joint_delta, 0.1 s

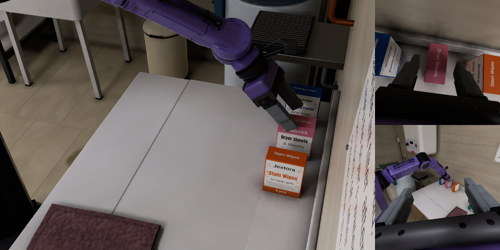R joints 145 64 57 110 30 -60 110, 426 -91 519, -3 100 -7, 98 4 19, 94. L joints 113 23 -47 68 92 -26 130, 540 740 114, 47 47 -75, 71 -71 0, 62. Torso joints 804. Camera 1109 253 734, -69 29 -66, 43 90 -5

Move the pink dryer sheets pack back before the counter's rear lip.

R500500500501499501500500 L588452466601497488478500
